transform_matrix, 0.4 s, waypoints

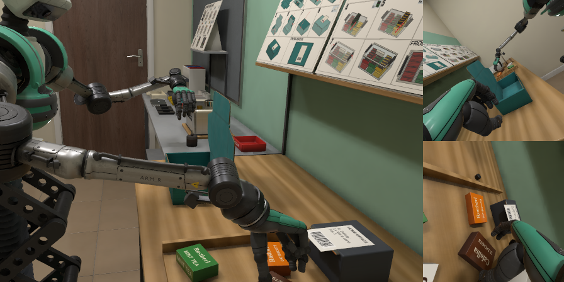R 576 -550 63, 20 -31 -93, 84 55 0, 73, tips 15 3 124, 24 91 125, 6 91 125, -10 40 66, -22 39 60. L 526 277 171, -2 -50 -87, -7 87 -50, 21, tips 15 -29 124, 21 -65 125, 4 -65 125, -13 -66 122, -28 -67 109. Base. Camera 313 -1041 459, 24 93 -28, 97 -24 3
right matrix: -0.508 0.837 0.203 0.576 0.778 0.547 -0.309 -0.550 -0.370 0.001 -0.929 0.063; gripper: 0.073; thumb: 0.015 0.003 0.124; index: 0.024 0.091 0.125; middle: 0.006 0.091 0.125; ring: -0.010 0.040 0.066; little: -0.022 0.039 0.060
left matrix: -0.998 -0.066 -0.019 0.526 -0.048 0.866 -0.497 0.277 0.050 -0.495 -0.867 0.171; gripper: 0.021; thumb: 0.015 -0.029 0.124; index: 0.021 -0.065 0.125; middle: 0.004 -0.065 0.125; ring: -0.013 -0.066 0.122; little: -0.028 -0.067 0.109
base: 0.000 0.000 0.000

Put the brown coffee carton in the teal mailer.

right matrix: -0.501 0.842 0.199 0.576 0.783 0.539 -0.311 -0.552 -0.369 0.001 -0.929 0.028; gripper: 0.057; thumb: 0.015 0.011 0.124; index: 0.024 0.082 0.125; middle: 0.006 0.082 0.125; little: -0.021 0.039 0.060
left matrix: -0.998 -0.066 -0.019 0.526 -0.048 0.866 -0.498 0.277 0.050 -0.495 -0.867 0.171; index: 0.021 -0.064 0.125; little: -0.027 -0.067 0.109
